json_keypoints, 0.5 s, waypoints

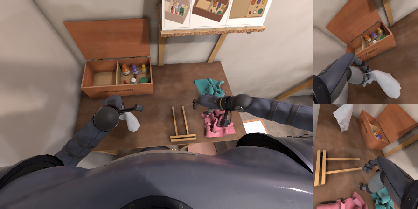R 343 -267 133, 1 1 -100, 65 76 1, 40, tips 15 19 124, 23 74 125, 7 74 125, -10 40 66, -21 39 59. L 354 137 213, 2 0 -100, -98 -18 -2, 0, tips 14 -34 125, 24 -48 125, 6 -49 125, -10 -43 56, -22 -42 51. Base. Head -6 66. Camera 109 -6 781, 41 -4 -91, -10 -100 0
{"right": {"points": [342.1, -268.1, 253.1, 323.6, -289.8, 132.7, 362.7, -244.1, 133.5], "thumb": [14.9, 18.9, 124.4], "index": [23.4, 73.9, 125.2], "middle": [6.6, 74.2, 125.3], "ring": [-9.7, 39.9, 66.1], "little": [-21.4, 39.3, 59.2]}, "left": {"points": [351.7, 137.1, 332.9, 343.7, 135.6, 212.8, 363.5, 139.2, 213.1], "thumb": [13.9, -33.6, 124.6], "index": [23.9, -48.0, 125.0], "middle": [6.0, -49.4, 125.3], "ring": [-10.3, -43.1, 56.0], "little": [-22.0, -41.7, 50.6]}, "base": [0.0, 0.0, 0.000], "head": [-0.100, 1.149]}

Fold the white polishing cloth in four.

{"right": {"points": [342.6, -268.0, 252.8, 324.2, -289.9, 132.4, 363.3, -244.0, 133.2], "thumb": [14.8, 18.9, 124.4], "index": [23.7, 73.9, 125.1], "middle": [6.5, 74.1, 125.4], "ring": [-9.7, 39.8, 66.1], "little": [-21.0, 39.3, 58.7]}, "left": {"points": [346.1, 115.7, 284.6, 343.7, 115.7, 164.2, 363.4, 119.0, 165.5], "thumb": [16.5, -46.5, 120.8], "index": [22.0, -42.6, 123.1], "middle": [5.5, -43.7, 122.4], "ring": [-10.8, -42.6, 55.7], "little": [-21.5, -41.3, 51.2]}, "base": [0.1, 0.0, 0.000]}
